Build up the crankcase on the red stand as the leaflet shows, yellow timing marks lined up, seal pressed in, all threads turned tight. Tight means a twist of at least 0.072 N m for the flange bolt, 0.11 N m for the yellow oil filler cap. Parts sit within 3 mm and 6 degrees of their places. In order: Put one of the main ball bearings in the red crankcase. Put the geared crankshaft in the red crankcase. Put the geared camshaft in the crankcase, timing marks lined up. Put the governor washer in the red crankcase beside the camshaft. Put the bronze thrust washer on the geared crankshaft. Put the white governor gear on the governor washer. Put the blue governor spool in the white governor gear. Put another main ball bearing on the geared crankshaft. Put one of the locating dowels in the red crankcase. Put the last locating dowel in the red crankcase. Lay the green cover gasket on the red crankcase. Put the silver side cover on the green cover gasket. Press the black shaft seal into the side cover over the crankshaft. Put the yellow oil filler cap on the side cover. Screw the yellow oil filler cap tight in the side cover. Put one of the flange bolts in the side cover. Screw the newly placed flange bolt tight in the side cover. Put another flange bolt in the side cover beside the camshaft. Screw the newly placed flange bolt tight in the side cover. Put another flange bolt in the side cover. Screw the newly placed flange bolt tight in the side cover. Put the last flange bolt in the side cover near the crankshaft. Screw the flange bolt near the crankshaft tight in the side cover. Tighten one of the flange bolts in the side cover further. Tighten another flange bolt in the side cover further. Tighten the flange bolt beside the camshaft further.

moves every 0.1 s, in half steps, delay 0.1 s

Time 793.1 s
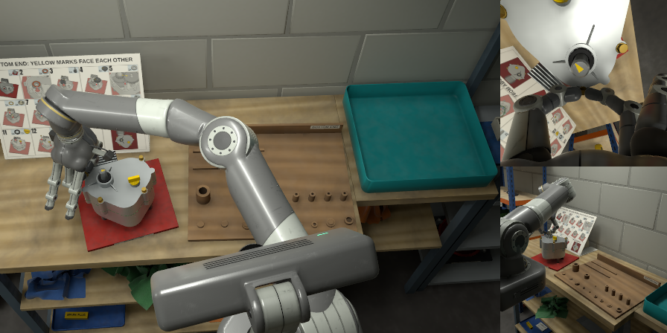C557 R410821447499600500456500410004t500484656i530621661m500512659r470618663e502737414

R500518500498542499500
R500512500498542499500i500499501m500496499r500502498
R500512500501542498500t500503500m500495499
R500512500501542498500m500494499r500502498e499508502
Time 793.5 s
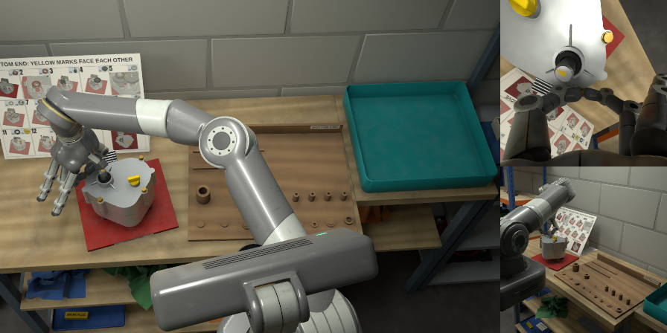C557 R410822447500600500430500428001t500486655i530620661m500510658r470616664e502737414

R500512500500542500500i500499501
R499512502500542500500t500504500m500494498r500503497
R499512502498542499500i500499501
R499510504498538499500m500493498
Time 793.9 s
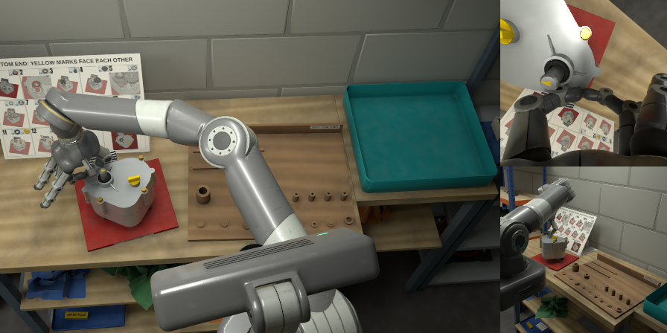C557 R410822446500600500411500454000t500486655i530619662m500509657r470613666e502737414

R498510506500524500500i500499501r500505496
Rr500505496
Rt500504500
Rm500492498
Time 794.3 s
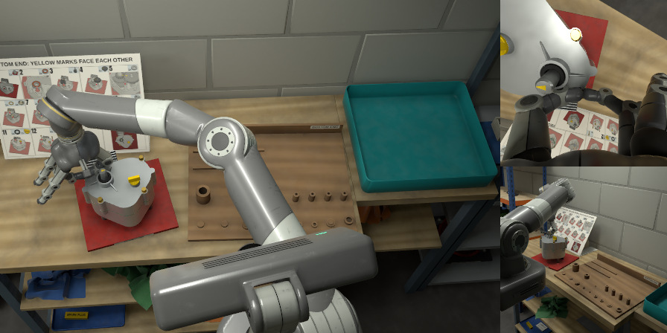C557 R410822446500600498409499458000t500487655i530618663m500508657r470614666e502738414

Rt500505499i500499501m500492497r500503497
R500504506t500504499i500499500
R500492506504514499500t500501501i500502498m500498500
R500484506504510499500t500496502i500506495m500505502r500506495
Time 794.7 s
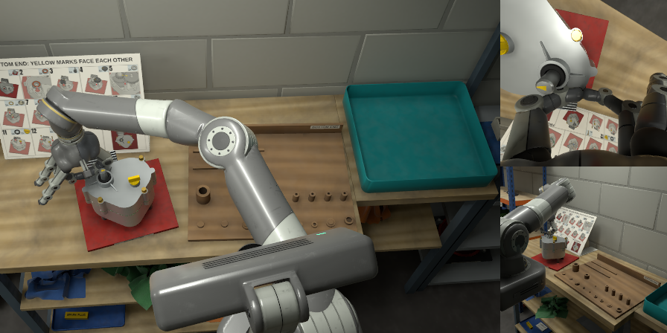C557 R410822446500600498410499457000t500487655i530617663m500508657r470612668e502737414

R500480506504508499500t500494502i500508494m500508503r500514488
R500482506504506499500m500508503
hold
Rm500502500r500508493
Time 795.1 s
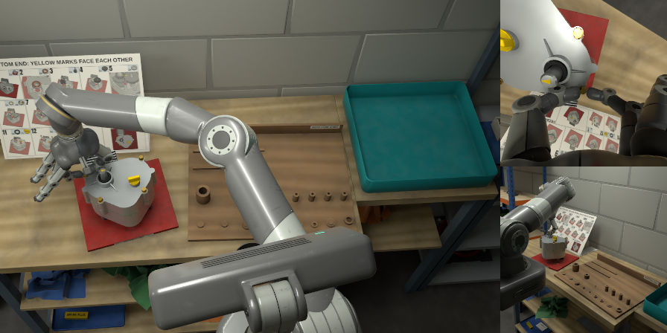C557 R410819447499600499409499458012t500481657i530624658m500516660r470620661e502736414

Rr500505496
R500500500r500504496
R500498500500490500500r500501499e501506502
R500500500500460500500e501506502
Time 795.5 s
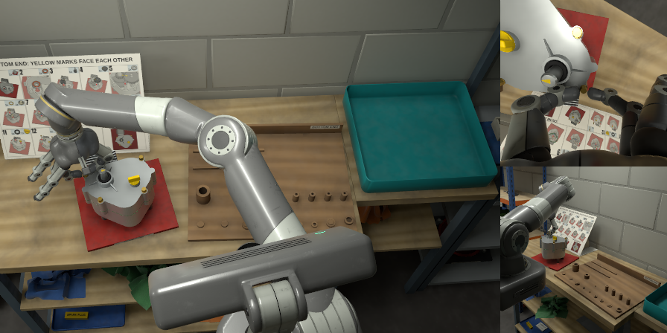C557 R410819447500600500410500456012t500481657i530624658m500517660r470625657e502736414

R499504502500436500500
R500502500500428500500
R500500500502440501500
R500500500502468501500
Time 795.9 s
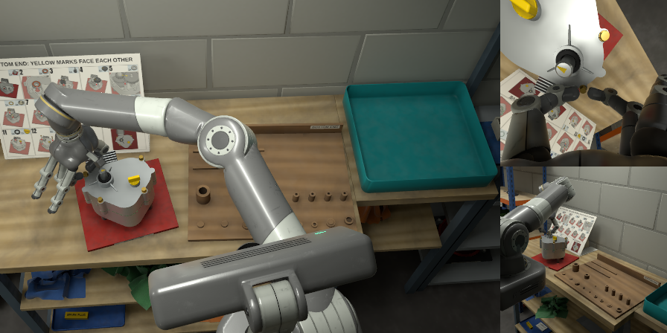C557 R410820447500600500442500419013t500481657i530624658m500517660r470625657e502736414

hold
hold
Rt500502500m500498500
Rt500505500m500495500
R502502501
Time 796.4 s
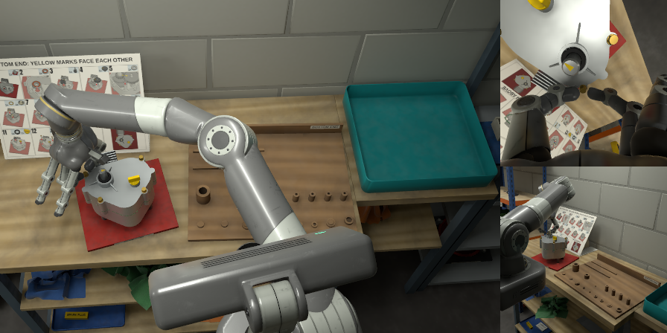C557 R410820447500600500445500417009t500483657i530624658m500515660r470625657e502736414

Rt500504500m500495500
Rt500503500m500495500
R501500498t500504498i500500499m500492496r500498502
Rt500510493i500497503m500481487r500495505
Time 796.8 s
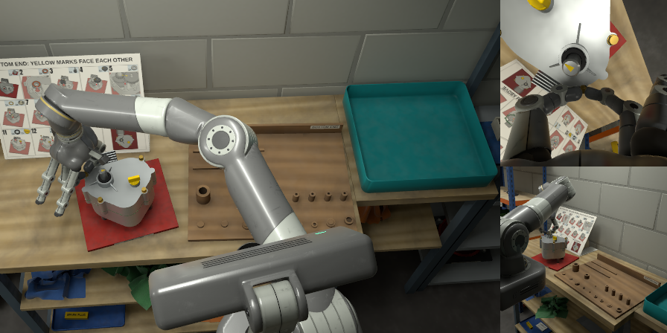C557 R410820447500600500445500417003t500485658i530623659m500511660r470625657e502736414

Rt500518488i500494505m500471479r500492506
Rt500519487i500492506m500471478r500492507
Rt500518489i500492506m500478485r500492506
Rt500515492i500492506r500492506
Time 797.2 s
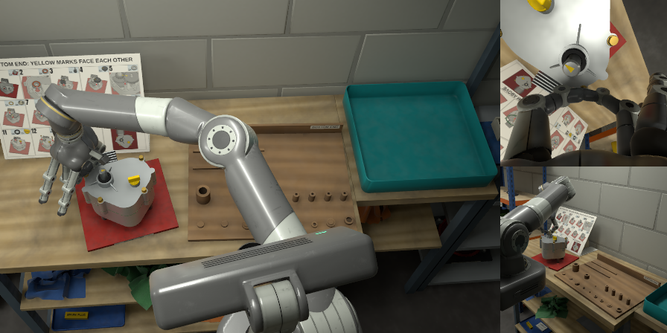C557 R410820447500600500444500417000t500491654i530614666m500504655r470616664e502736414

R500500500i500492505m500478485r500493505
Rm500477484r500498501
Ri500496502
Ri500495503m500476483
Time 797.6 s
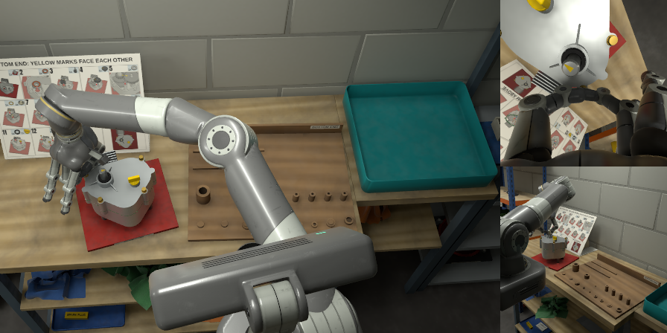C557 R410820447500600500445500417000t500492654i530606671m500505657r470604673e502736414

Rt500514492i500494503
Rt500514492m500475482r500505497
Ri500496502
Ri500496502
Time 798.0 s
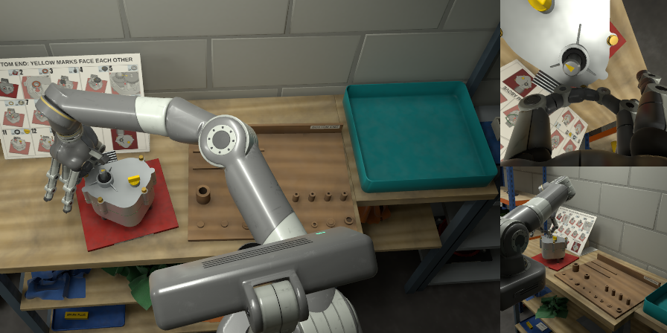C557 R410819447500600500445500417000t500491654i530599674m500506658r470606672e502736414

R500500500
Rt500514491m500475481
Rt500513491i500498500m500475480
Ri500498500m500476480
Rt500512491i500499500
Rt500510491i500501500m500479481r500501499
R500500500t500502496i500512494m500490490r500505496
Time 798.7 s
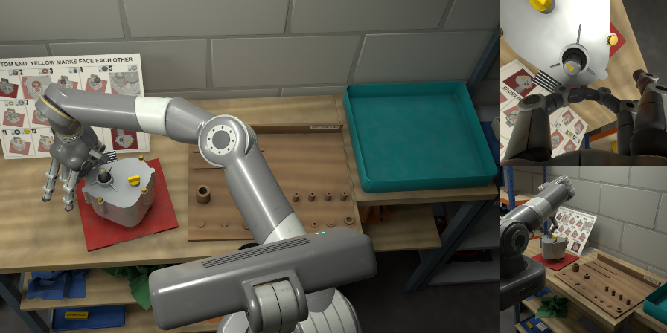C557 R410819447500600500445500417000t500491654i530595676m500506658r470608670e502735414

R500498500t500490502i500517491m500508500r500514489
R500496500t500484504i500521487m500519505
R498496499t500485504i500516489
Rt500492503i500513490m500510503
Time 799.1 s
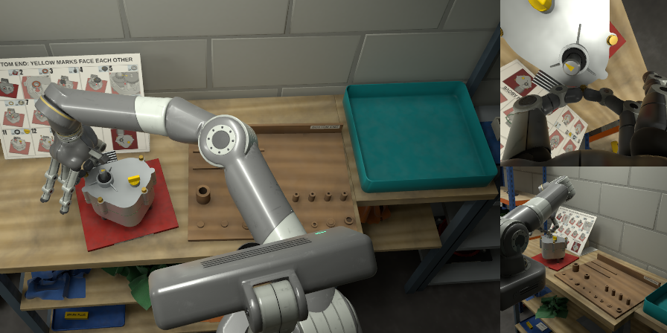C557 R410819447500600500445500417013t500480656i530615665m500517659r470616664e502735414

Rt500498501m500502500
Rt500501501m500499500r500505496
Ri500501499m500498500
Rt500502501m500498500r500505496
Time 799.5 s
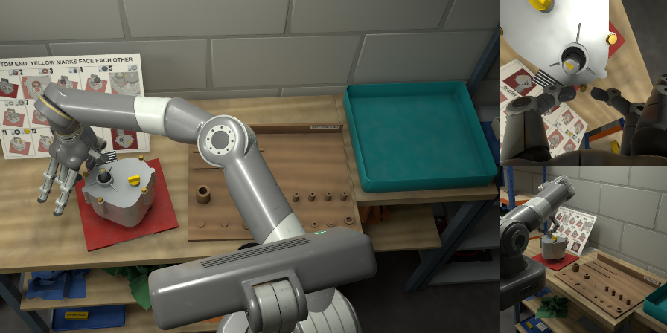C557 R410819447500600500445500417023t500476657i530625657m500522661r470619662e502735414

Rt500502500m500498500r500504496
Rt500502500
Ri500502498m500499500r500504497
Rm500499500
Rt500501500r500503497
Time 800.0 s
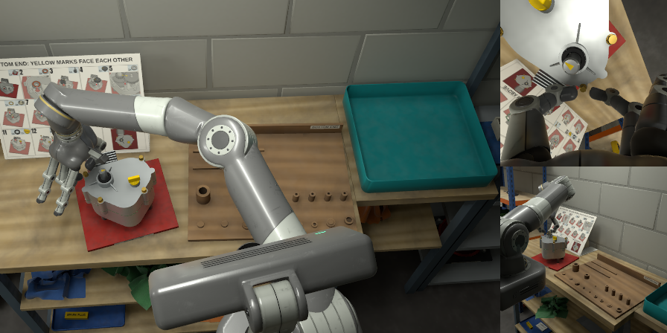C557 R410819447500600500445500417018t500478658i530623659m500520660r470623659e502735414

Rt500501500m500499500
Rt500502500i500503497m500499500
R502502501
R502504501498498499500m500499500
R502506499
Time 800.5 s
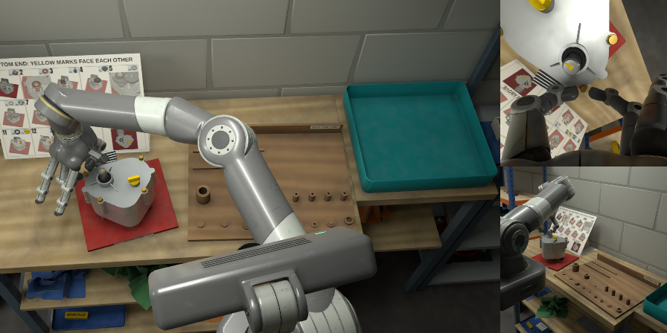C557 R410819447500600500445500416015t500480658i530622659m500518660r470625657e502736414

R501504498501498498500
hold
R500498500500500500500
hold
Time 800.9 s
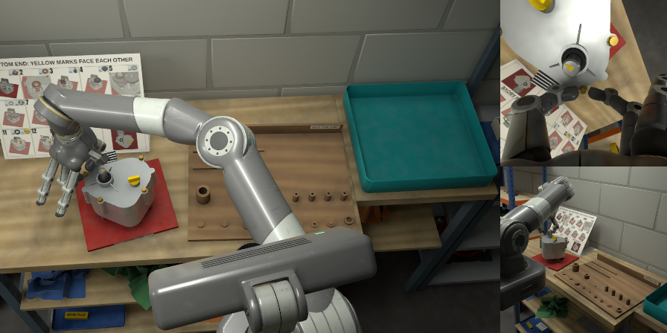C557 R410820447501600500446500416015t500480658i530622659m500518660r470625657e501736413

hold
hold
Rt500505500i500502498m500495500
hold
Rm500495500
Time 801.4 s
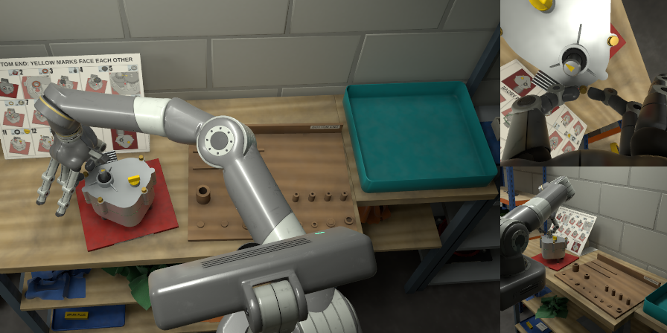C557 R410820447500600500446500416008t500483658i530622660m500514660r470625657e501736413

Rt500504500m500495500
Rt500504500m500498500
Rt500500499m500497498
Rt500501497i500501499m500494496r500496503
Ri500499500r500494505
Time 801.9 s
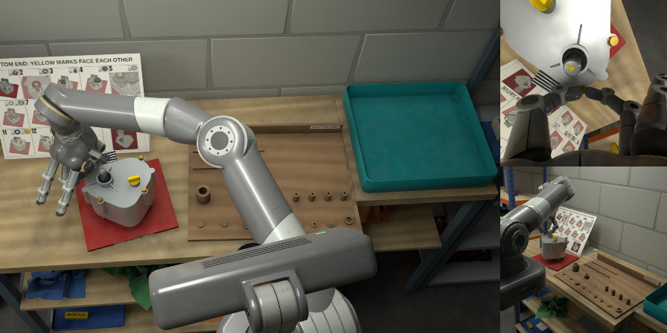C557 R410820447500600500446500416004t500485658i530621660m500512660r470624657e501736413

Rt500503498i500499501m500494497r500494505
Rt500504499i500499500m500494498r500495504
Rt500505498i500500499m500493497r500494505
Ri500499501m500492497r500493505
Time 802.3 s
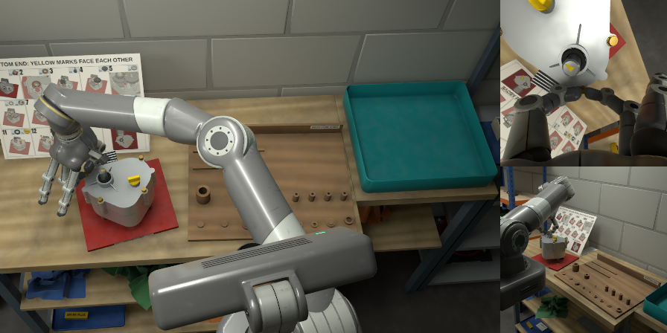C557 R410820447500600500446500416004t500485658i530617663m500512660r470617663e501736413

Rt500505497i500492505m500491496r500493505
Rt500506497i500492506m500490495r500494504
Rr500495503
Rt500507496i500494504m500489494r500495503
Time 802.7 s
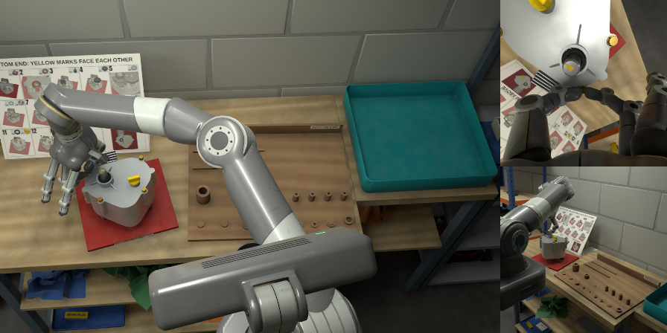C557 R410820447500600500446500416004t500485658i530611668m500512660r470609669e501736413

Rm500488494r500495503
hold
Rt500508496i500496502m500487493r500496502
Rt500508495i500496502m500486492r500495502
Rt500509495i500495502m500485492r500495502
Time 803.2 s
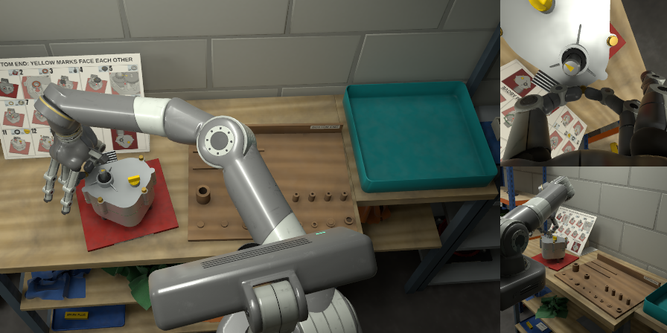C557 R410820447500600500446500416003t500485658i530604672m500512660r470603672e501736413

R502502501500502500500i500495503m500484491r500496502
R502504501500508500500t500509495i500494503r500497502
R502506501500516500500r500497502
R502508501500528500500t500509495i500496501m500485491r500497502
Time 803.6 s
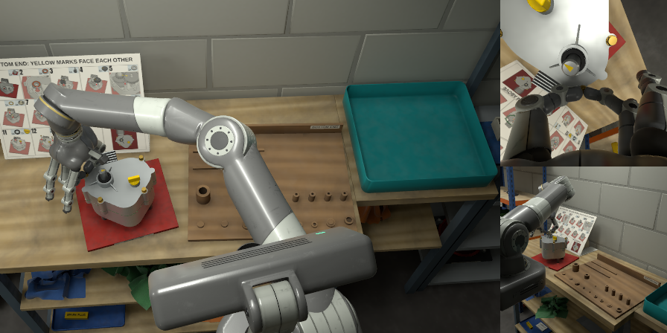C557 R410820447500600500442500419001t500486657i530598675m500510660r470598675e501736413

R501506502500536500500i500498501
R501506502500538500500
R502506501500532500500
R502506501500518500500
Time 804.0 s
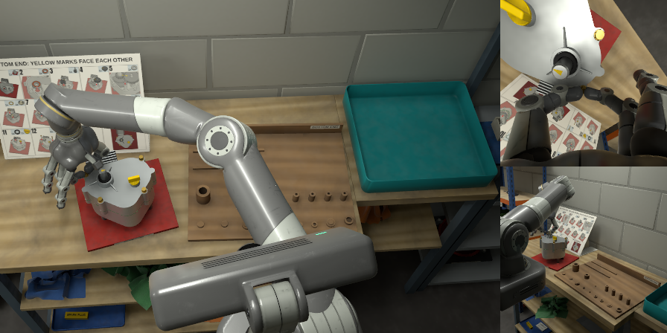C557 R410820447500600500423500436002t500486658i530595676m500511660r470595676e502735413

hold
hold
R501508502498518499500e499510504
R501508502498532499500e499510504
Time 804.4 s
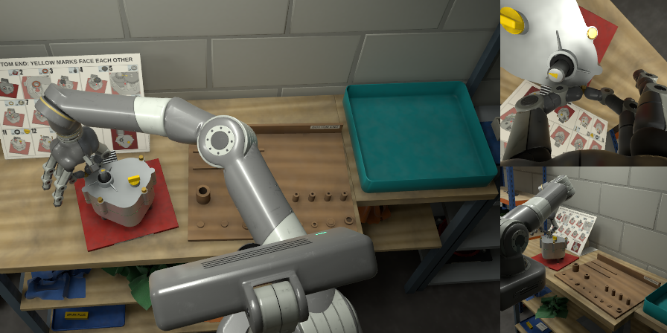C557 R410820447500600500420500441002t500486658i530595676m500511660r470595676e502735413

R501508502501534498500e500506500
R502506501501532498500
R502506501500520500500
hold
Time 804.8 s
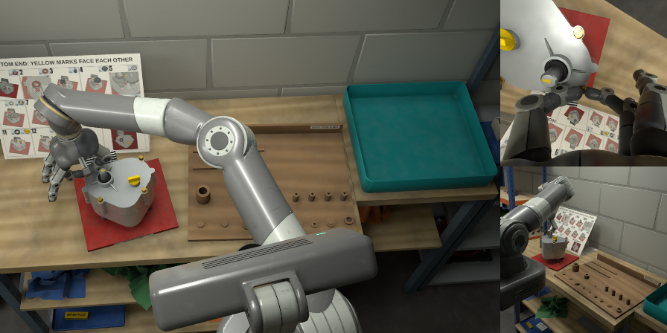C557 R410820447500600500408500461003t500486658i530595676m500512660r470595676e501736413

hold
R501504502t500507496m500487493
R501500502500498500500t500503499m500495498
R501498502500494500500t500499500m500501500
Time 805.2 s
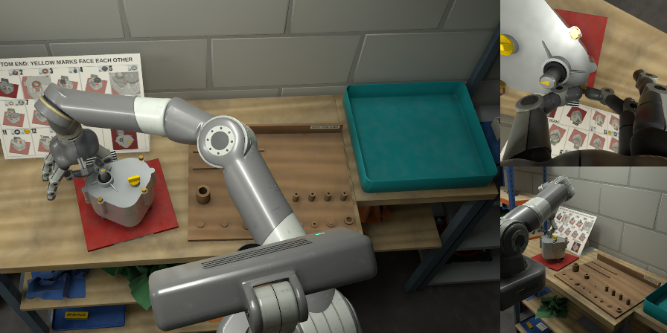C557 R410819447500600500408500461004t500485658i530595676m500512661r470595676e502735413

R501496502500492500500t500498500m500502500
Rt500496500m500504500
R500496500t500496500m500504500
Ri500505497r500505497
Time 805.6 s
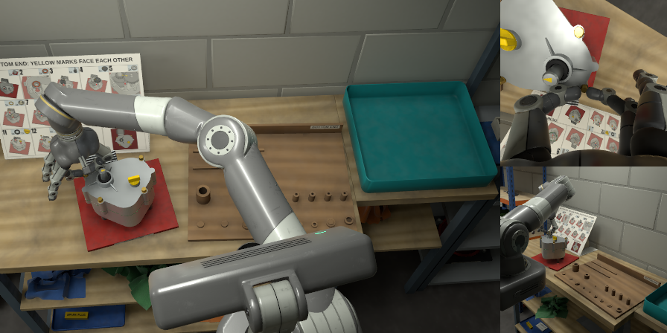C557 R410819447500600500409500458010t500482658i530595676m500516661r470595676e502735413

Ri500516491m500501499r500517491
Ri500520489r500522487
Ri500519487r500519487
Ri500513490r500512490
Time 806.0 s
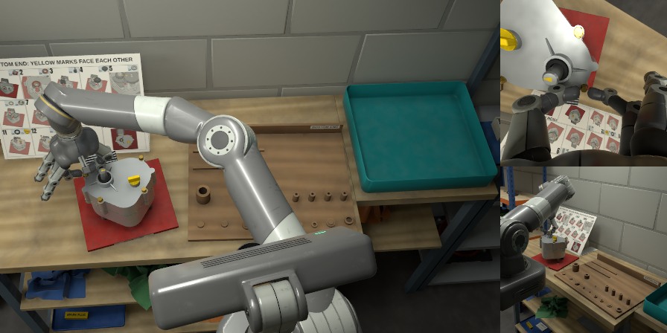C557 R410819447500600500409500458012t500481658i530617664m500517660r470617664e502735413

Ri500505496r500505496
R500500500500492500500i500503497r500505496
R501502498500458500500i500505496r500505496
R501502498500424500500i500505495r500504496
